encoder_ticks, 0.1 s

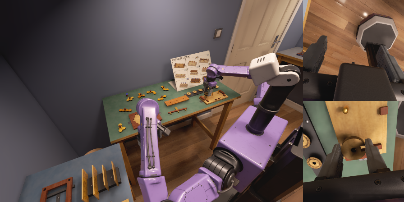R joints 146 67 44 110 75 109 109, 455 -338 60, 1 1 -100, -94 33 -1, 42. L joints 166 78 52 115 10 -160 110, 350 360 192, 0 0 -100, 0 -100 0, 94. Torso joints 603. Base. Camera 32 585 748, 62 -48 -63, -65 -75 -7
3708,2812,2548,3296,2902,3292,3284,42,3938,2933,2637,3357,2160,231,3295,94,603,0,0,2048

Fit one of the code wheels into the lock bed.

3695,2822,2543,3308,2897,3272,3298,32,3938,2933,2637,3357,2160,231,3295,94,603,0,0,2048
